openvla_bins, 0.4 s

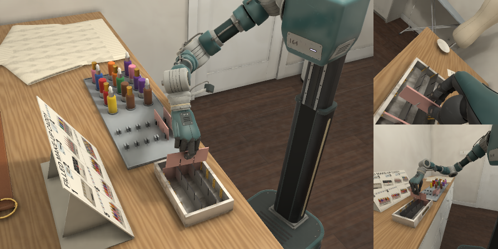R 4 87 1192, -10 81 57, 36 57 -74, 0, tips 15 39 124, 24 53 126, 6 53 125, -10 42 56, -22 42 51. Base. Camera 913, 2 -80 -60

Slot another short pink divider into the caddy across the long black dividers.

130 133 127 128 123 125 0 128 128 128 128 128 128 128 128 128 128 128 128 128 128 128 128 128 128
